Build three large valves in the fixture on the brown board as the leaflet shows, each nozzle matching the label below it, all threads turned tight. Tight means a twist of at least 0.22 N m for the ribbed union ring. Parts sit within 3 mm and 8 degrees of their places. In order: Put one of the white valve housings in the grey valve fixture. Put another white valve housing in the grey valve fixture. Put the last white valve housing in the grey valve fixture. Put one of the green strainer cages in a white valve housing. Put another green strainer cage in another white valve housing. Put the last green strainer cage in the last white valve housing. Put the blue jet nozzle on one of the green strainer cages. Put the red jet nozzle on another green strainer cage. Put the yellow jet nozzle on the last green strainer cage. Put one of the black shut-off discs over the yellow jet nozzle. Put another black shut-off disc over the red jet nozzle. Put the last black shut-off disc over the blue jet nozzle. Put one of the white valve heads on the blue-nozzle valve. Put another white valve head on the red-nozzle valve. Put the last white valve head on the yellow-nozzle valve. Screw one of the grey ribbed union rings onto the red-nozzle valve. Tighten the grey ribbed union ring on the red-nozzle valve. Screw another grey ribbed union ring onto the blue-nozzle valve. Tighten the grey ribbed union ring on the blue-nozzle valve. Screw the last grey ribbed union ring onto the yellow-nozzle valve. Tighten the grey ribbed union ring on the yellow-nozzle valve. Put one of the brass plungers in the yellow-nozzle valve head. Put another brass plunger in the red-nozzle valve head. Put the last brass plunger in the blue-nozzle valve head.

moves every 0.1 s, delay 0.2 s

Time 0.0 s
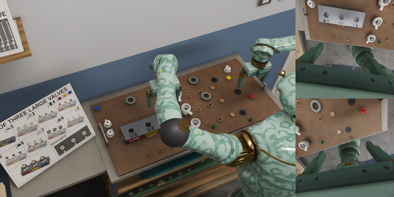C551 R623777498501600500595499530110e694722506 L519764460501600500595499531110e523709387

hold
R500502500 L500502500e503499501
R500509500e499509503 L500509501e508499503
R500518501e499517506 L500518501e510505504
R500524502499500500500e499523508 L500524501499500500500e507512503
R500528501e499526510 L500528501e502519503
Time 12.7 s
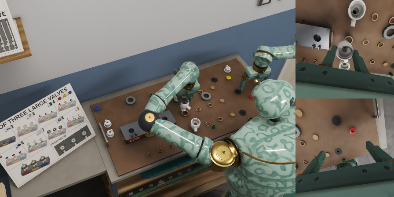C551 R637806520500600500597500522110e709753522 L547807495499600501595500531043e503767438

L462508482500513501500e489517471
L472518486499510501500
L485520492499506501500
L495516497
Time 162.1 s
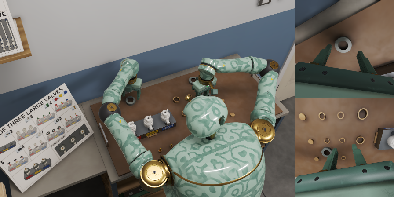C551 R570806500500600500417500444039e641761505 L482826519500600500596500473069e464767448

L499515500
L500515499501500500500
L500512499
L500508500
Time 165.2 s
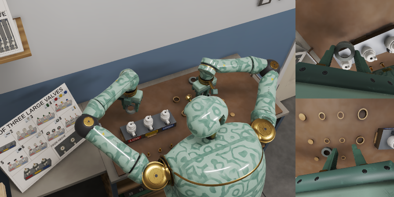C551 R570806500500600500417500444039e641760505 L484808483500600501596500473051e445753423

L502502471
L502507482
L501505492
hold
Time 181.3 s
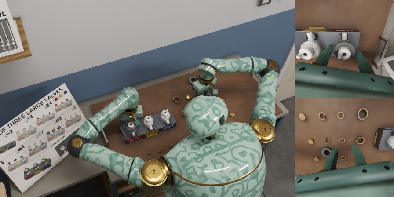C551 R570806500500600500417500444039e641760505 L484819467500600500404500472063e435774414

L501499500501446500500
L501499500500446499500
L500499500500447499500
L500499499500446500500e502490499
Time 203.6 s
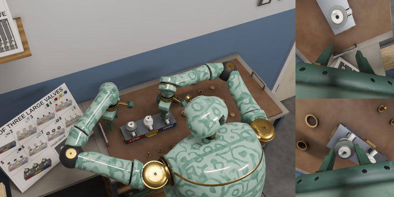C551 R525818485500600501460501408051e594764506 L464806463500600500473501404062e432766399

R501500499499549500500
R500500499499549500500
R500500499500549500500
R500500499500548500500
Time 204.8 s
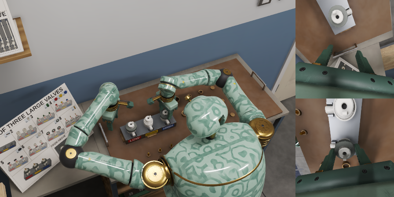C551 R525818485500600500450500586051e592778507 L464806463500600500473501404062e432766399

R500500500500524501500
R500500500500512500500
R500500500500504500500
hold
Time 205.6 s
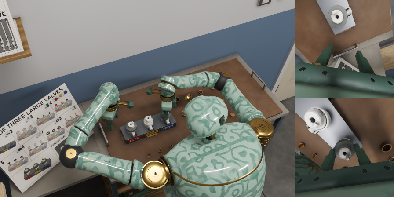C551 R525818485500600499506501600051e592782507 L464806463500600500473501404062e432766399

hold
R501499499500492501500
R500499499500479500500
R500500500500466500500
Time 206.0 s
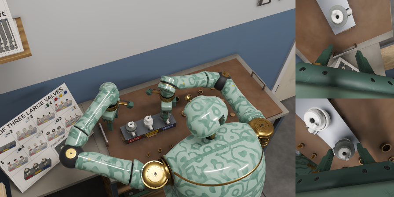C551 R525819485500600500506500600063e591782507 L464806463500600500473500404062e432766399

R500500499500455500500
R501499499501449500500
R501499499501447500500
R500499500500446500500
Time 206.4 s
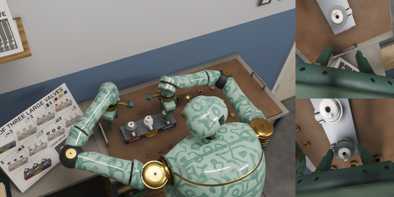C551 R525819485500600500459500591063e592778507 L464806463500600500473501404062e432766399

R500499500500446501500e502491500
R501499500500447501500
R501500499501447500500
R500499499501446500500
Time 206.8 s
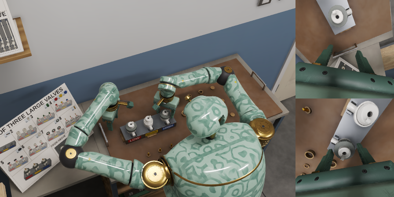C551 R525818485500600500406500533063e593772507 L464806463500600500473501404062e432766399

R500499499500446500500
R500499500500447500500
R500500500500447501500
R500500499501447501500
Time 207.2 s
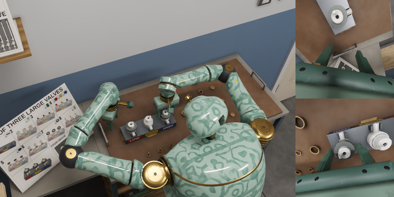C551 R525818485500600500411500454063e594767506 L464806463500600500473501404062e432766399

R501499499501446500500
R501499499501446500500
R500499500500447500500e501495499
R500499500500446500500
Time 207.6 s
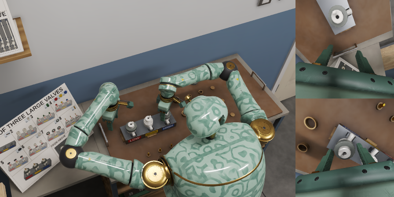C551 R525819485500600500472500404063e594762505 L464806463500600500473500404062e432766399

R500500500500446500500
R501500499500446500500
R500499499500447500500
R500499499501447500500
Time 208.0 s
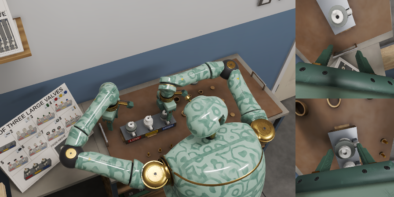C551 R525819485500600500551500414063e594760505 L464806463500600500473501404062e432766399

R500499500501446501500
R501499500500446500500
R501499500500446500500
R500500499500447500500
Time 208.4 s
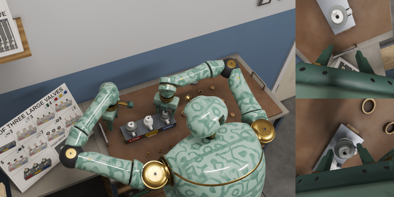C551 R525819484500600500597500477063e594756504 L464806463500600500473501404062e432766399

R500500499501447500500
R501499500501451500500
R501499500500459500500
R500499500500473500500
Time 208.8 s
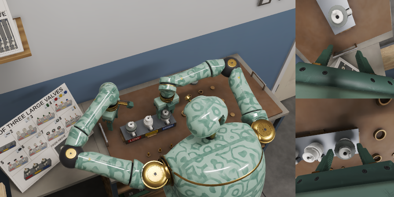C551 R525819485500600500584500555063e594754503 L464806463500600500473501404062e432766399

R500500499500489500500
hold
R501500499500500500500
R501499500500500500460
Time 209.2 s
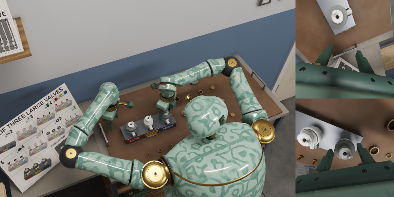C551 R525818485500600500554500584063e595753502 L464806463500600500473501404062e432766399

R500499500500500500460
R500499500500500500460
R500499499500500500490
R500500499500505500490
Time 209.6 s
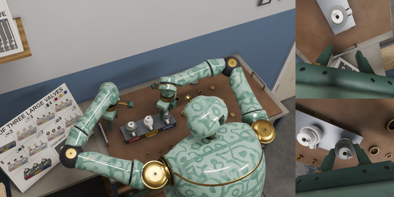C551 R525818485500600500554500584052e595753502 L464806463500600500473501404062e432766399

R500500499500512500490
R500500500500525500500
R500500500500541500500
R500500500500550500500e500508503
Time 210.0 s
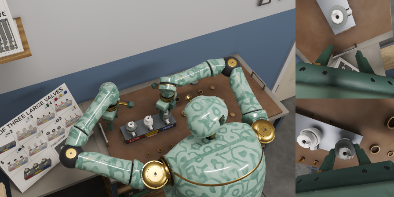C551 R525819485500600500560500580052e594753502 L464806463500600500473501404062e432766399

R500500499500553500500
R501500499499553500500
R501500499499553501500
R500500500500553500500
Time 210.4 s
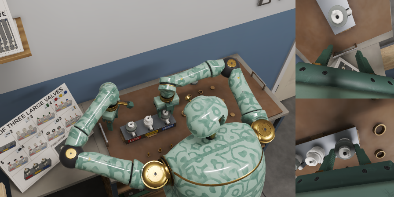C551 R525819485500600500597500523052e594755503 L464806463500600500473500404062e432766399

R500500500500553500500
R500500500499552500500
R501500499499553500500
R501500499500553500500
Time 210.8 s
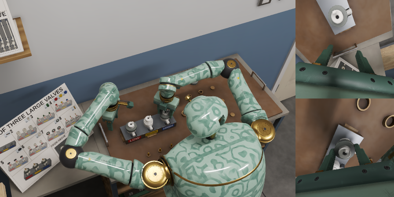C551 R525819485500600500584500446052e594758504 L464806463500600501473501404062e432766399

R501500499500553500500
R500500499499553500500e500511503
R500500500499553500500
R500500500500553500500
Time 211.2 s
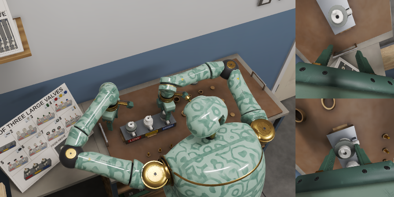C551 R525819485500600500520500402052e595760505 L464806463500600500473501404062e432766399

R500500499500553500500
R500500499500553500500
R500499499499553500500
R500499499499553500500
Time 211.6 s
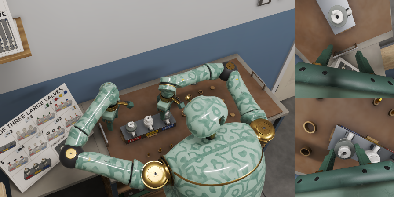C551 R525819485500600500444500417052e594764506 L464806463500600500473501404062e432766399

R500500500500553500500e499514502
R500500500500553500500
R500500499499553500500
R500499499499553500500
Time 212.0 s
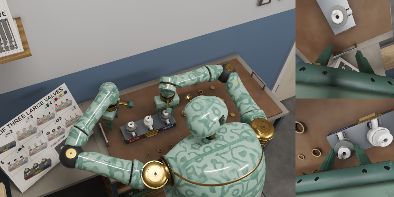C551 R525819485500600500401500483052e594769507 L464806463500600500473501404062e432766399

R500499499500553500500
R500499500500553500500
R500499500500553500500
R500500500499553500500
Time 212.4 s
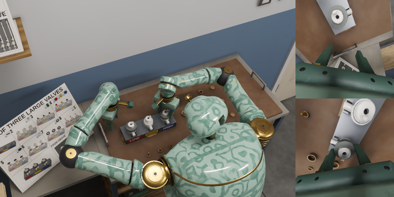C551 R525819485500600500419500559052e593774507 L464806463500600500473501404062e432766399

R500500500500553500500
R500500500500546500500e497515499
R500500500500532500500
R500500500500518500500
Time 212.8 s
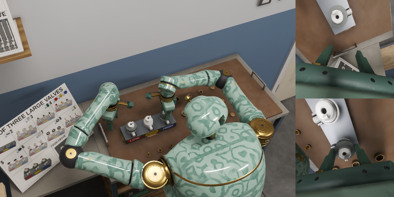C551 R525819485500600500486500599052e592779507 L464806463500600500473501404062e432766399

hold
hold
R500500500501500501500
hold
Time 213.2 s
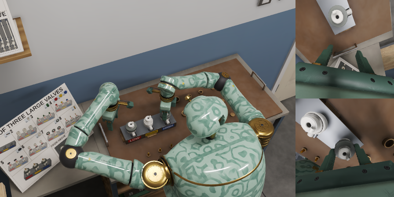C551 R525819485500600499518501598052e591783506 L464806463500600500473501404062e432766399

hold
R500500500500500500511
hold
hold
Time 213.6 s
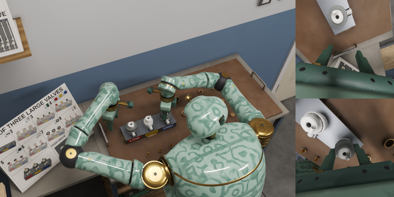C551 R525819485500600500518500598052e591783507 L464806463500600500473501404062e432766399

hold
R501499499500494500500
R501499499500481500500
R500499500501468500500
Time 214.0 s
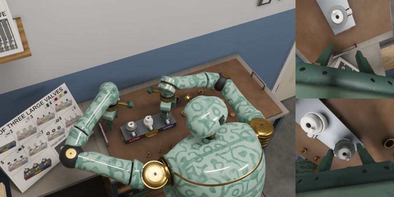C551 R525819485500600500517500599063e591783507 L464806463500600500473501404062e432766399

R500499500501457500500
R500500499500451500500
R500499499500449501500
R501499499501449501500
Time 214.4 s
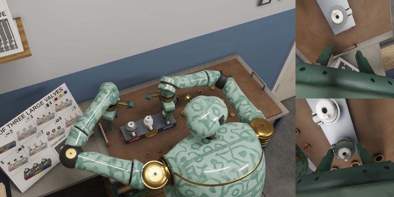C551 R525819485500600500474500597063e592779507 L464806463500600500473501404062e432766399

R501499499501449500500
R500499500500450500500
R500499500500449500500
R500500500501449500500
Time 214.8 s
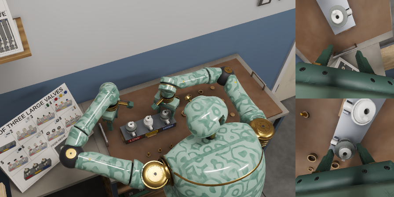C551 R525819484500600500414500551063e593773507 L464806463500600500473501404062e432766399

R500499499501449501500e501492499
R500499499500449501500
R501500500500449500500
R501500500501449500500
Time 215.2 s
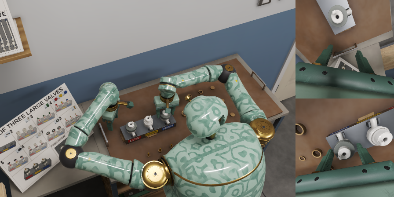C551 R525819484500600500405500468063e594769506 L464806463500600500473501404062e432766399

R500499499501450500500
R500499499500449500500
R500499500500449500500
R501499500500449501500
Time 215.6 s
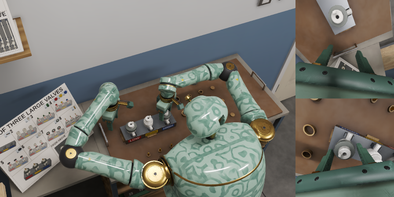C551 R525819485500600500455500411063e594764506 L464806463500600500473500404062e432766399

R501499499501449501500
R500499499501450500500
R500500500500449500500
R500500500500449500500
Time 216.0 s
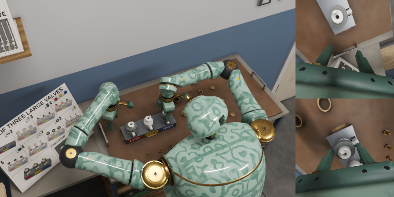C551 R525819485500600500529500404063e595760505 L464806463500600500473500404062e432766399

R501499500500449500500e500497499
R500499499501449500500
R500499499501449500500
R501499499500449500500
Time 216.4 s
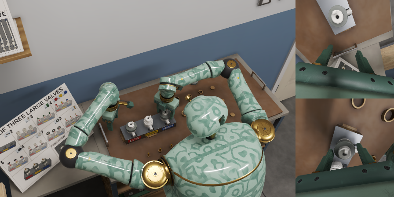C551 R525819485500600500588500452063e595758504 L464806463500600500473501404062e432766399

R501500500500449500500
R500500500500449500500
R500499500500449500500
R500499499501453500500
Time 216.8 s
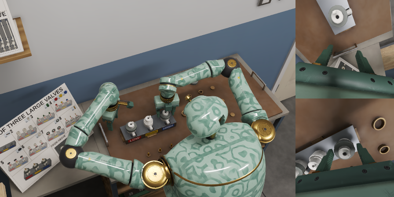C551 R525819485500600500596500527063e595755503 L464806463500600500473500404062e432766398

R500499499501460500500
R500499500500471500500
R501500500500487500500
R501500499500497500500
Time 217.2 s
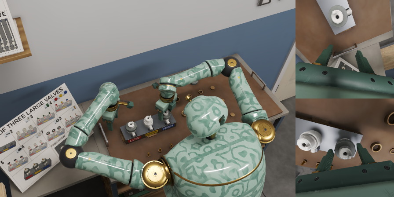C551 R525819485500600500560500580063e594753502 L464806463500600500473501404062e432766398

hold
R500499500500500500460
R500499500500500500460
R501500499500501500460
R501500499500501500490
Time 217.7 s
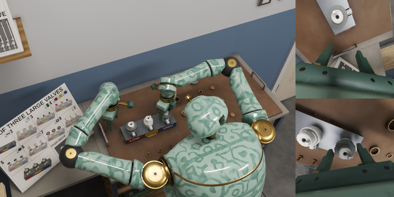C551 R525819485500600500554500584063e594753502 L464806463500600500473501404062e432766398

R501500499500504500490
R500500500500511500490
R500501500500523500500
R500501500500539500500
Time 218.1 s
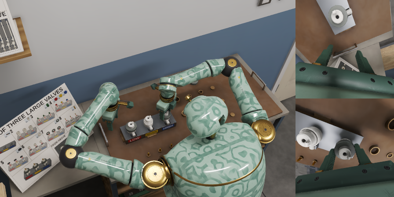C551 R525819485500600500557500582052e594753502 L464806463500600500473501404062e432766398

R500500500499549500500
R500500500499552500500
R500500499500553500500e501510504
R500500499500553500500
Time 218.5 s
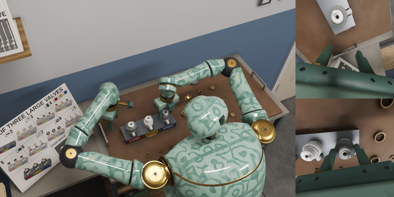C551 R525819485500600500590500543052e594754503 L464806463500600500473501404062e432766398

R500500499500553500500
R500500500499553501500
R500500499499554501500
R500500499500553500500
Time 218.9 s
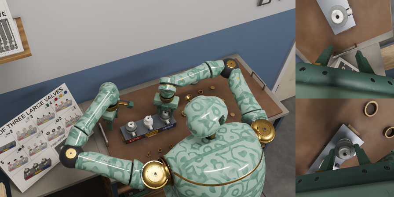C551 R525819485501600500594500465051e594757504 L464806463500600500473500404062e432766399

R500500499500553500500
R500500500499553500500
R500500500499553501500
R500500500500553500500
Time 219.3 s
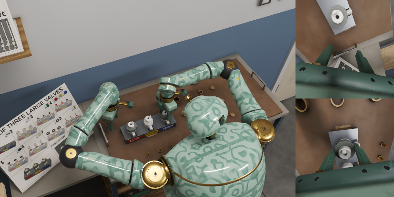C551 R525819485500600500540500408051e594760505 L464806463500600500473501404062e432766399

R500500499500553500500
R500500499500553500500
R500500499499553500500
R500500499499552500500
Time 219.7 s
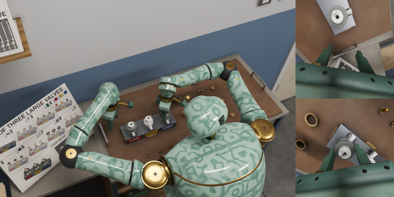C551 R525819485500600500471500404051e594763506 L464806463500600500473501404062e432766399

R500500500500553500500
R500499500500553500500e499514502
R500499499500553500500
R500500499500553500500
